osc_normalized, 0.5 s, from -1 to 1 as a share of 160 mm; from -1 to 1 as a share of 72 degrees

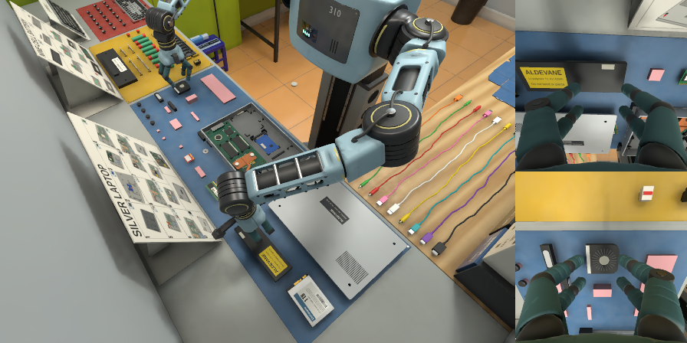R 406 -422 59, 0 0 -100, -100 2 0, 45, tips 19 -31 131, 19 30 131, -19 31 131, -19 -31 131. L 548 232 62, -17 0 -98, 0 -100 0, 54, tips 18 35 131, 19 -35 131, -19 -35 131, -19 35 131. Base. Camera 703 467 750, -33 -44 -84, -78 62 -2

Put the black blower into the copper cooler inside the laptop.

[-0.016, -0.010, -0.069, -0.007, 0.001, -0.007, 0.19, 0.000, 0.000, 0.000, 0.000, 0.000, 0.000, 0.000, 0.000, 0.000, 0.000, 0.000, 0.000, 0.000, 0.000, 0.000, 0.000, 0.000, 0.000, 0.03, 0.000, 0.000, 0.000, 0.000, 0.000, 0.000, 0.000, 0.000, 0.000, 0.000, 0.000, 0.000, 0.000, 0.000, 0.000]
